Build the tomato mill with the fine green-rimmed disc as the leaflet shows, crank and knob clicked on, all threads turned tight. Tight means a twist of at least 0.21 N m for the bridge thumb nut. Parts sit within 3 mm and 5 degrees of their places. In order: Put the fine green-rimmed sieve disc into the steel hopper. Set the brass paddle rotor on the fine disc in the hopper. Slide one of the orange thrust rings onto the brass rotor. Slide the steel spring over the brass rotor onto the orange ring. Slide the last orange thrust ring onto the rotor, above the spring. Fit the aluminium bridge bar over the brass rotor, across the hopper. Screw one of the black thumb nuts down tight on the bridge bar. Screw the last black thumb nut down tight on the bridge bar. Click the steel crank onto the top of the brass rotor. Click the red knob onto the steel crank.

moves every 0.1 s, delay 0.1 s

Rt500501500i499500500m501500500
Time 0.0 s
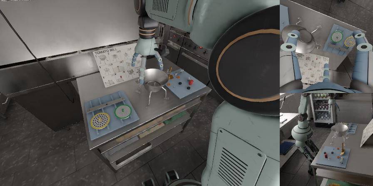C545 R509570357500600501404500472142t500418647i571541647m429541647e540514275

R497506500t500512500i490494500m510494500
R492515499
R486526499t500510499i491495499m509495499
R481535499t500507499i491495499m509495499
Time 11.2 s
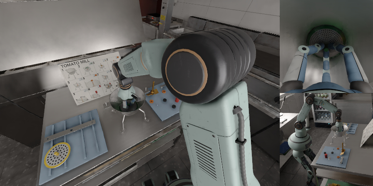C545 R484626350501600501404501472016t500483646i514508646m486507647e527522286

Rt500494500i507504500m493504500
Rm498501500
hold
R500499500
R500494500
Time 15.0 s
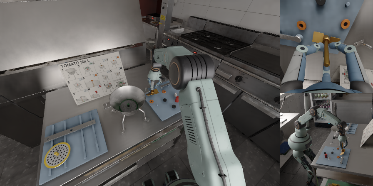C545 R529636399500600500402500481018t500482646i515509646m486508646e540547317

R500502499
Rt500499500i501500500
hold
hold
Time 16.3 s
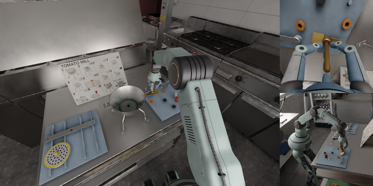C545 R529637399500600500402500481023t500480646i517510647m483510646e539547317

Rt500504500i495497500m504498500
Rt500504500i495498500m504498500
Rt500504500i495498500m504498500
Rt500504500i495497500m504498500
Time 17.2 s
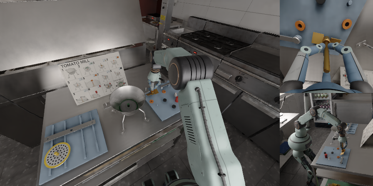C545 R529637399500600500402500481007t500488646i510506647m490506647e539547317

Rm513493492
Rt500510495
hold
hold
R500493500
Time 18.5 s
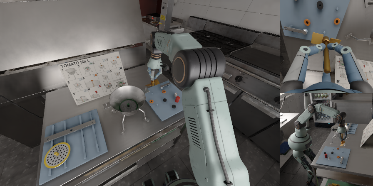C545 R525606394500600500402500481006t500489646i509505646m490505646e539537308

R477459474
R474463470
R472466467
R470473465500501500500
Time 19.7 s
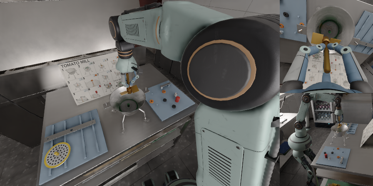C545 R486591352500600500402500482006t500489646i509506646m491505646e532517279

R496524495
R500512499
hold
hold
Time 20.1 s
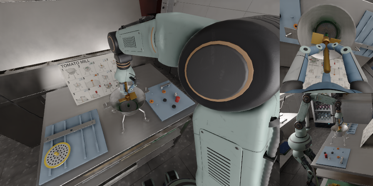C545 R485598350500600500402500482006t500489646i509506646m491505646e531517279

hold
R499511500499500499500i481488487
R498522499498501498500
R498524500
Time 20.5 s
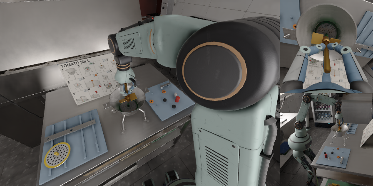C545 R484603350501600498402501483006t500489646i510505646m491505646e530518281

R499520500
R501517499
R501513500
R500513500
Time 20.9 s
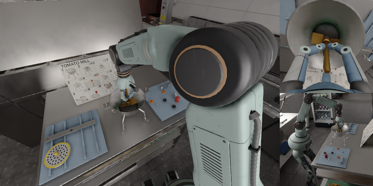C545 R484611350501600498402501483006t500489646i510505646m491505646e529520283

R500513500
R500508500
hold
R500500500
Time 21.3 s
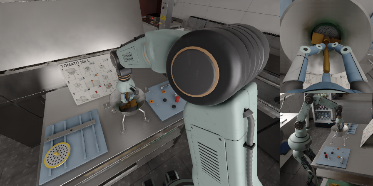C545 R484614350501600498402501483006t500489646i510505646m491505646e528520284

hold
Rt500511494i485491491m514493491
Rt500504498i495497497m505498497
Rt500499500i501500500m499500500
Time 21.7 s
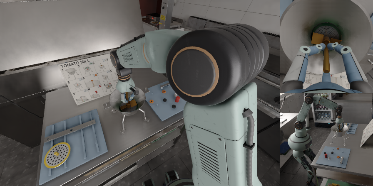C545 R484614350501600498402501483007t500488646i510506647m490506646e528520284

Rt500497500i503502500m497501500
Rt500495500i504502500m496502500
Rt500483500i515509500m485509500
Rt500486500m487508500
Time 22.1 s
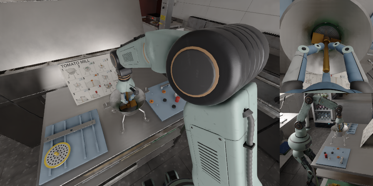C545 R484614350501600498402501483021t500480646i516509647m484509646e528520284

Rt500491500i510506500
Rm496502501
hold
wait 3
R500495500
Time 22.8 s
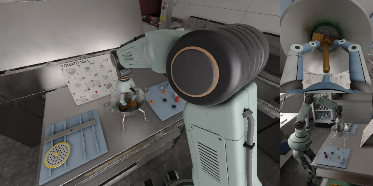C545 R484614350501600498402501483042t500471646i526515647m475514647e528520284

R500487500
R500478500
R500470500
R500459500
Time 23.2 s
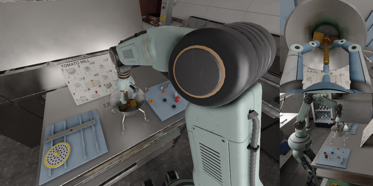C545 R484607350501600498402501483042t500471646i526515647m475514647e530519282

R502452502500499500500
R514459511500498500500
R527471522500497500500
R536487530500496500500
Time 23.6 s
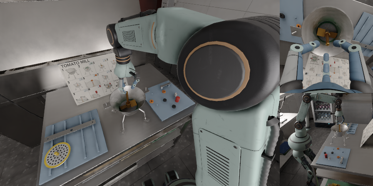C545 R489589354501600499402501481042t500471646i526515647m475514647e533517281

R541501533500496500500
R541510533500496500500
R540514533500496500500
R540517532501496500500
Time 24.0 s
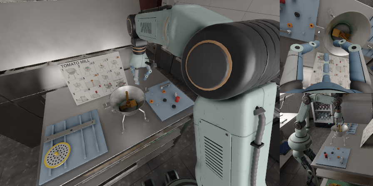C545 R506590367501600498403500475042t500471646i526515647m475514647e536521288

R540520532501496500500
R539522531501496500500
R537524530501497500500
R537527530501497500500
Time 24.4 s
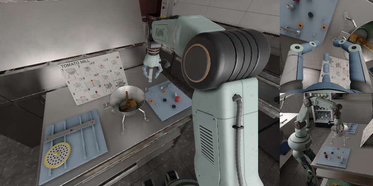C545 R524599381500600499405500469042t500471646i526515647m475514647e540527298

R535529529501496500500
R534532527501496500500
R532534526501496500500
R530538525501496500500
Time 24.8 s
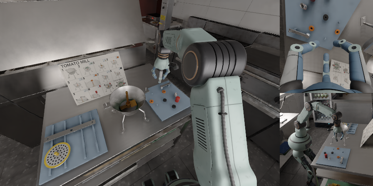C545 R542614395500600499407500463042t500471646i526515647m475514647e546537310

R527540522501496500500
R523543518501497500500
R516542513501497500500
R509534507501497500500
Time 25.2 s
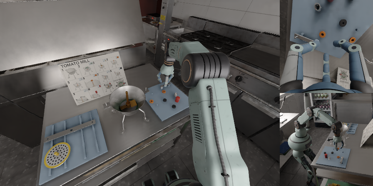C545 R551630402500600499409499458042t500471646i526515647m475514647e550548319

R504525503
R501512500
R500503500
hold
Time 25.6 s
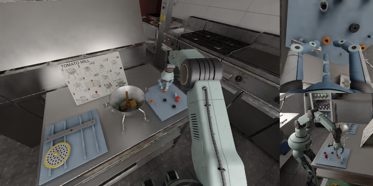C545 R553639403500600500410500456042t500471646i526515647m475514647e550550320

R500500500
R500502500i499500499m502499499
R500512499t500504499i493496498m507496498
R500523499t500499500i499500500m501500499
R500525500t500505499i493496498m508496498
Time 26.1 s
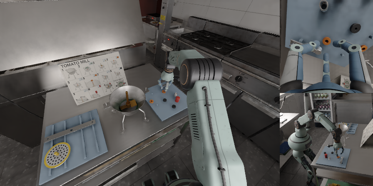C545 R553643403500600500410500456036t500473646i522513646m478512646e550552321

R500522499t500499501i502501501m498502501
R500511499
R500503500t500498501
hold
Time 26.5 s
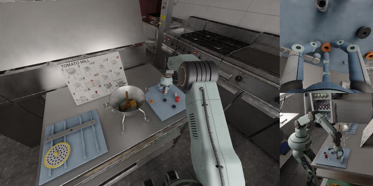C545 R553650403500600500410500456036t500473646i523513646m478513646e550554323

hold
Rt500504500i496498500m504498500
hold
Rt500505500i496498500m504497500
Rt500505500i496498500m504497500
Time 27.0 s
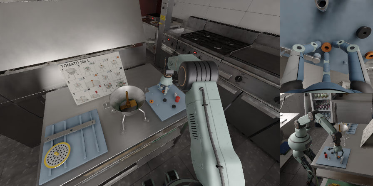C545 R553650403500600500410500456031t500476646i521512646m480512646e550554323

Ri496498500m504497500
Rt500505500i496497500m504497500
Rt500502499i499499499m501499499
Rt500504498i495497497m505497497
hold
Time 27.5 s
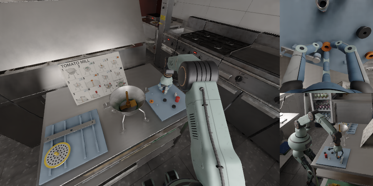C545 R553650403500600500410500456025t500479647i518510646m483510646e550554323

hold
hold
R499496500
R499489500500499500500
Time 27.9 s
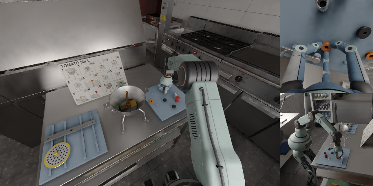C545 R553649403500600500410500456024t500479647i518510646m483509646e550554322

R499479499500497500500
R497472497500496500500
R491464493500495500500
R485457488500493500500
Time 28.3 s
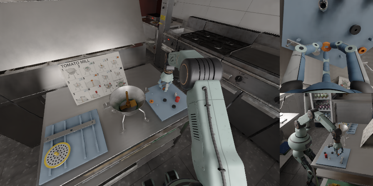C545 R550635401500600501413500450024t500479647i518510646m483509646e549548318

R479457483499492500500
R476460480499492500500
R473462479500492500500
R471464477500492500500
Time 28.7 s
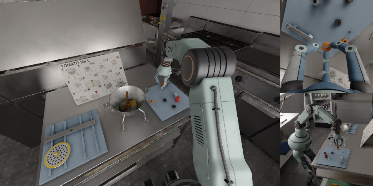C545 R540619393500600501419501441024t500479647i518510646m483509646e545536308

R469466475499492500500
R467468474499492500500
R467471473499492500500
R467472473499492500500
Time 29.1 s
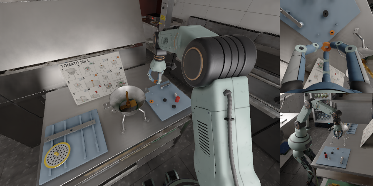C545 R526605382500600501427501431024t500479647i518510646m483509646e540526298

R466473472499492500500
R464474472500492501500
R463476471500492501500
R464477471499492500500
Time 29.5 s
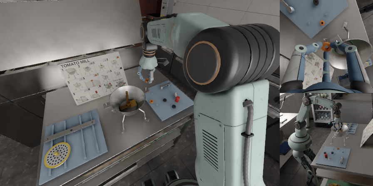C545 R510593370500600501436501423024t500479647i518510646m483509646e537520287

R464479471499492500500
R462481470499492500500
R463485470499492500500
R465489473500492501500
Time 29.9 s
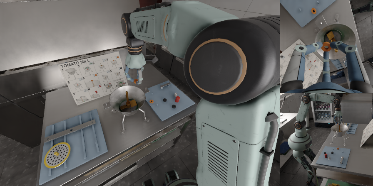C545 R493585357501600500446501416024t500479647i518510646m483509646e534517280

R474497479500494501500
R483503486i496498499m504499499
R492504494499498500500
R498502499
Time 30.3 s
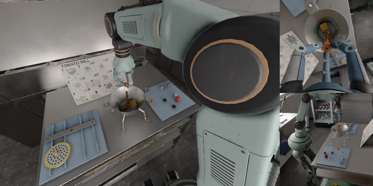C545 R485585350501600500452500412025t500479646i518510647m483510646e532516278

Ri496497498
hold
R500502500
R499512500
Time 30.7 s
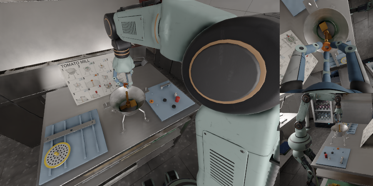C545 R485585350500600500452500412024t500479646i518510646m483510646e532516278

R499522500
R499523500
R500519500
R500516500
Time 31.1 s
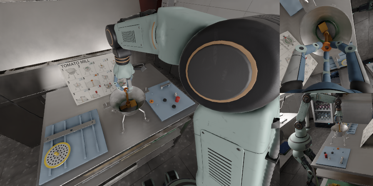C545 R485594350500600500452500412024t500479646i518510646m483510646e531517279

R500517500
R500525500
R500534500
R500538500
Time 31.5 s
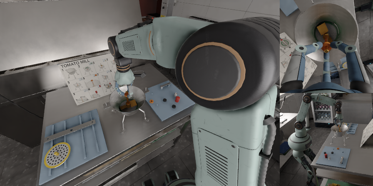C545 R484606350500600500452500412024t500479646i518510646m483510646e530518281

R501536500
R501529500
R500519500
R500509500i496499499m503497499
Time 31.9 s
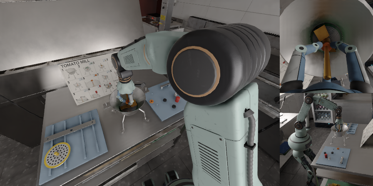C545 R485618350500600500452500412024t500479646i518510646m483510646e528520284

R500503500
hold
Ri496498498m504498498
Rt500502499i497498499m503499499
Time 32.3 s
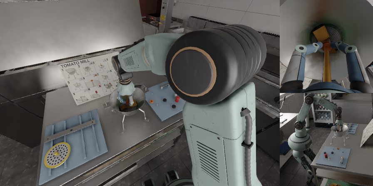C545 R485619351500600500452500412025t500479647i518511647m482510647e528521284

Rt500501500i499499500m501500500
Rt500499500i501501500m499500500
Rt500497500i503502500m497502500
Rt500496500i503502500m496502500
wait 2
Ri501500500m499501500
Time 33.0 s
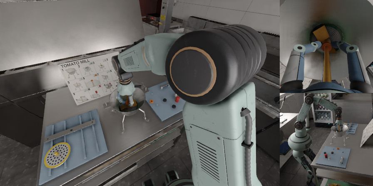C545 R485619351500600500452500412034t500475647i521513647m478512647e528521284

R500499500
R500494500
R500488500
R500480500
R500471500
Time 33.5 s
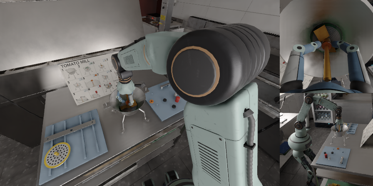C545 R485615350500600500452500412034t500475647i522513647m478513647e529520283

R500460500
R501453500500501500500
R507452504500505500500
R517459508500510500500
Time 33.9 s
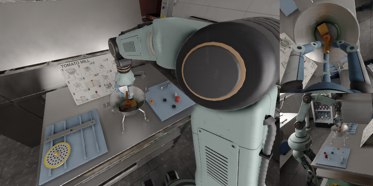C545 R485597351500600500451500413034t500475647i522513647m478513647e532517279

R531476515500514500500
R542495521500517500500
R547507523499518500500
R546512522500518500500
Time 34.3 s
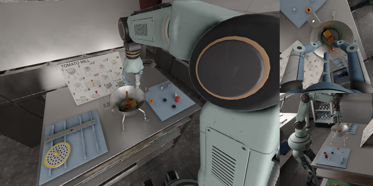C545 R500589358499600500432500426034t500475647i522513647m478513647e537516280

R546515522500519499500
R545517522500519499500
R544519522500518499500
R544521522501518499500
